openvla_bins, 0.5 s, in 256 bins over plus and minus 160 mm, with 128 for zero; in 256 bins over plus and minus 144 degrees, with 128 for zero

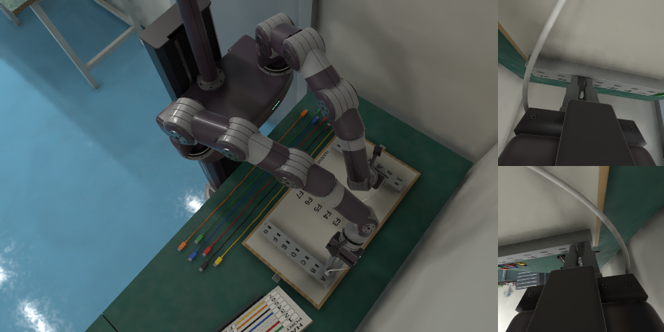R 258 325 1195, -32 78 54, 75 56 -36, 15. L 439 18 1317, 49 -10 87, -75 -56 36, 15. Base. Camera 1305, -10 -42 -90

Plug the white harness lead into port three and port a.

128 128 129 128 128 128 0 128 128 130 128 128 128 0 128 128 128
